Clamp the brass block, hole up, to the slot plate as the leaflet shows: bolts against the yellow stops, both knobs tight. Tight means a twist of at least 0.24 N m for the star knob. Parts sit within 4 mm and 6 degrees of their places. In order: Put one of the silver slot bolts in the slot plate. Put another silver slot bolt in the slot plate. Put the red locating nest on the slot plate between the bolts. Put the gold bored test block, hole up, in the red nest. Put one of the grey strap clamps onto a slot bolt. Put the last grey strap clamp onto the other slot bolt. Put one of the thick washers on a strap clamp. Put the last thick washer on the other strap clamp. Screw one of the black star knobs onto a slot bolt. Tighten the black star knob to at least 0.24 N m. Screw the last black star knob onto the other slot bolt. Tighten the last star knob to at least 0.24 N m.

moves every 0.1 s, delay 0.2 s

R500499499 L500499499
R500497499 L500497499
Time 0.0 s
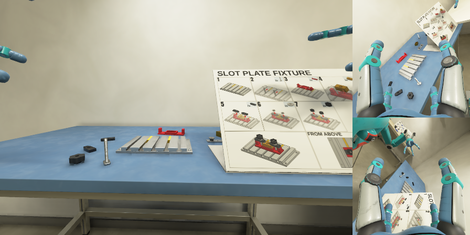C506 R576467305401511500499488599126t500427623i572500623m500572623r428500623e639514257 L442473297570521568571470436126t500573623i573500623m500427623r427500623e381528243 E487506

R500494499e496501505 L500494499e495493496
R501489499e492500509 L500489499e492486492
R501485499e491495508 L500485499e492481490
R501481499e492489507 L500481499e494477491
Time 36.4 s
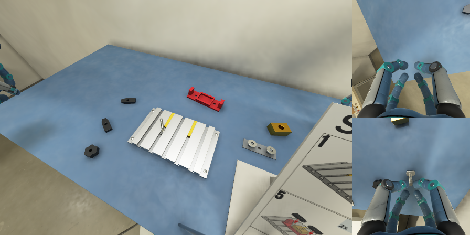C552 R617571300500600500585500553017t500485622i515500622m500515622r485500622e638457267 L399548310485587548597522491021t500517623i518500623m500483623r482500623e358474239 E494552

R501518500m500505503
R501515499t500494503i508500504r492500504
R500510500t500498501i504500502r496500502
R500504500
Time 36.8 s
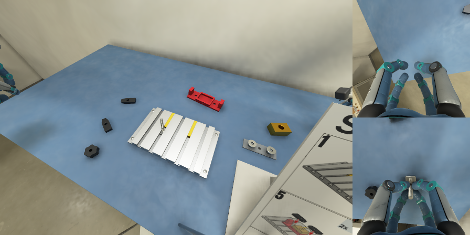C552 R617580300500600500585500553016t500485623i514500622m500514622r486500622e636462270 L399548310485587548597522491021t500517623i518500623m500483623r482500623e358474239 E494552

hold
R500499499
Rt500506500i495500500m500495500r505500500
hold
Rt500506500i494500500m500495500r506500500
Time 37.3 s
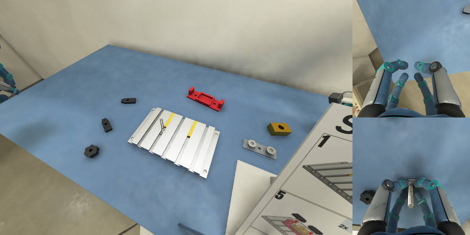C552 R617582300500600500585500553019t500484623i516500623m500516623r484500623e636464271 L399548310485587548597522491021t500517623i518500623m500483623r482500623e358474239 E494552

Rt500506500i494500500m500495500r506500500
Rt500506500i494500500m500495500r506500500
Rt500506500i494500500m500495500r506500500
Rt500500499i499500499m500499499r507500499
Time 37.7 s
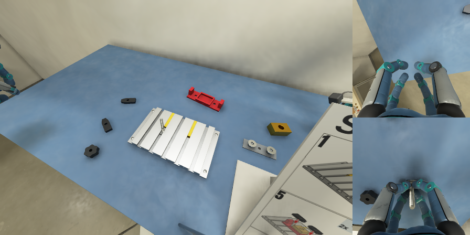C552 R617582300500600500585500553006t500491624i510500624m500511624r490500624e636464271 L399548310485587548597522491021t500517623i518500623m500483623r482500623e358474239 E494552

Rt500506496i491500495m500492495r508500495
Rt500511493i484500490m500485491r514500491
Rt500512493i482500490m500484491r515500490
Rt500510494i485500491m500486492r513500492
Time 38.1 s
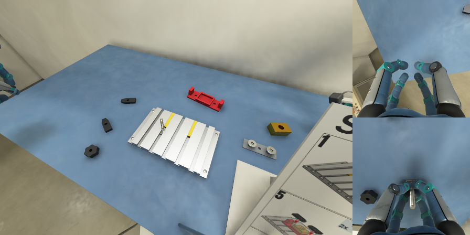C552 R617582300500600500585500553003t500493624i509500624m500510623r493500624e636463271 L399548310485587548597522491021t500517623i518500623m500483623r482500623e358474239 E494552

hold
hold
R499492500t500509495
R496485500
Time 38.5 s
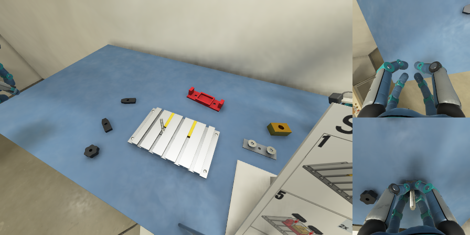C552 R617582300500600500585500553002t500493623i508500624m500509623r493500624e636464271 L399548310485587548597522491021t500517623i518500623m500483623r482500623e358474239 E494552

R482480503
R467479505499501500500
R456480507
R452482508500502500500
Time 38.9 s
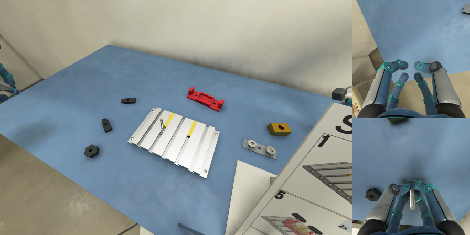C552 R612576301500600500585500553002t500493623i508500624m500509623r493500624e636460271 L399548310485587548597522491021t500517623i518500623m500483623r482500623e358474239 E494552

R450482508500502500500e484497521
R449483507500502500500e482497523
R449484506500502500500e479500524
R449486504500502501500e478502523
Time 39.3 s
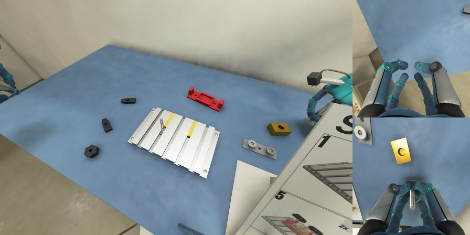C552 R591569304500600500586500550002t500493623i508500624m500509623r493500624e629459279 L399549310485587548597522491021t500517623i518500623m500483623r482500623e358474239 E494552

R448487502500502501500e473504525
R448489500500502500500e472503525
R447490498500502500500
R447492495500502500500
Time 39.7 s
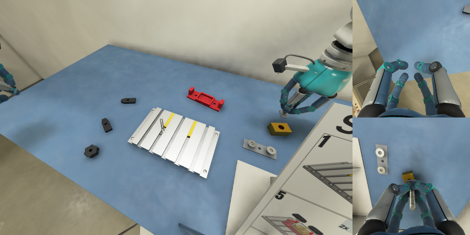C552 R569563306500600500588500548002t500493623i508500624m500509623r493500624e618460290 L399549310485587548597522491021t500517623i518500623m500483623r482500623e358474239 E494552

R447494493500503500500
R448496491500503500500
R449499487500503500500e458510519
R450502483
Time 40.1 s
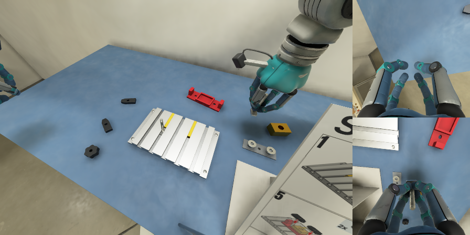C552 R547561304500600500590500544002t500493623i508500624m500509623r493500624e603464299 L399549310485587548597522491021t500517623i518500623m500483623r482500623e358474239 E494552

R452505480500502500500
R453507477500503501500
R456511473500503501500
R459514471500503500500
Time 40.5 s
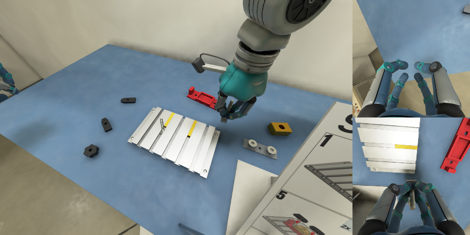C552 R525562296500600500591500541002t500493623i508500624m500509623r493500624e585470305 L399548310485587548597522491021t500517623i518500623m500483623r482500623e358474239 E494552

R461516468500503500500
R463517467500503500500
R468518467500502500500
R472517469500502500500
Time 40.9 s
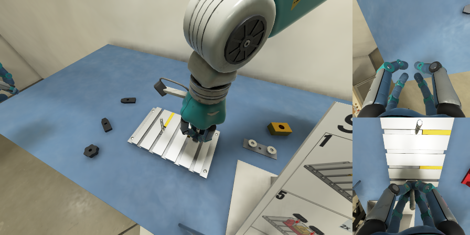C552 R508569284500600500593500537002t500493623i508500624m500509623r493500624e567481304 L399548310485587548597522491021t500517623i518500623m500483623r482500623e358474239 E494552

R480513476m501486492r513500491
R488508484m501486492
R495503493m501486492
Rm501486492r513500492
